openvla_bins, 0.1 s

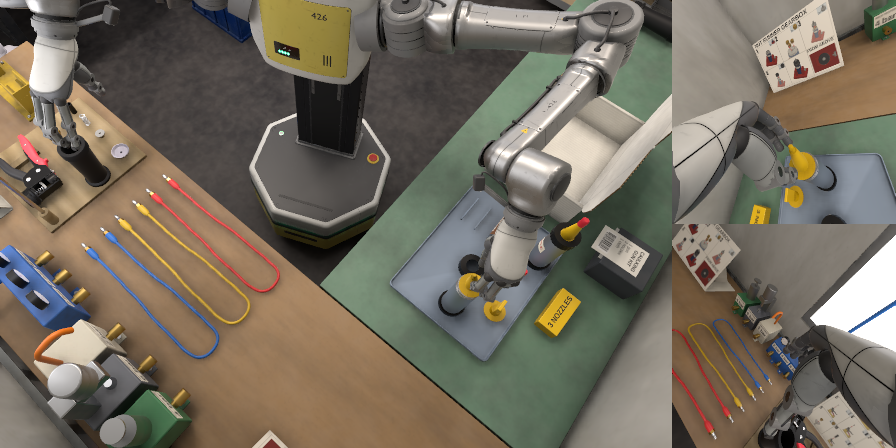R -461 -200 839, -3 40 91, -29 87 -39, 104, tips 9 -10 133, 25 112 135, 7 113 135, -11 113 131. L 281 99 877, -4 39 92, 22 -89 39, 32, tips 14 -24 134, 26 -71 136, 7 -73 136, -11 -46 62. Base. Camera 1057, 3 -41 -91

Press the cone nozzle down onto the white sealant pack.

128 128 128 128 128 128 255 128 128 128 128 128 128 128 128 128 128 128 128 135 117 128 129 121 111 126 127 131 128 128 125 128 128 125 128 128 128 129 128 128 128
